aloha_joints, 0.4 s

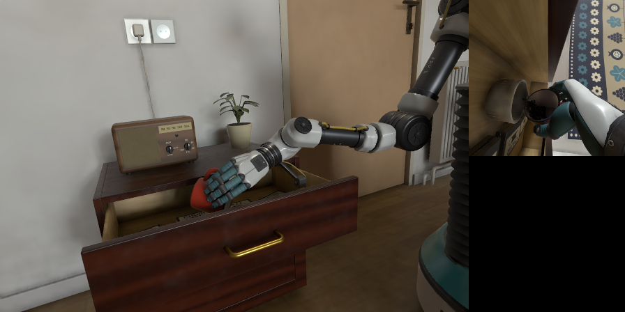R joints 49 5 80 41 -36 -97, 785 -216 101, 81 -25 -54, 41 89 21, 70, tips 16 7 124, 21 91 125, 4 91 125, -12 87 122, -26 90 109. Torso joints 28. Camera 868 351 337, -21 -95 -24, -97 24 -9
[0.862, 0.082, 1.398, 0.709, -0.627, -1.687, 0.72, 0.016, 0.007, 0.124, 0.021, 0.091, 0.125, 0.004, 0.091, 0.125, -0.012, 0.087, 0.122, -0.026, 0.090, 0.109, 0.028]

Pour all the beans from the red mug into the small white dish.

[0.835, 0.072, 1.422, 0.725, -0.598, -1.802, 0.57, 0.014, 0.040, 0.118, 0.020, 0.076, 0.125, 0.004, 0.082, 0.124, -0.012, 0.084, 0.122, -0.026, 0.090, 0.109, 0.028]
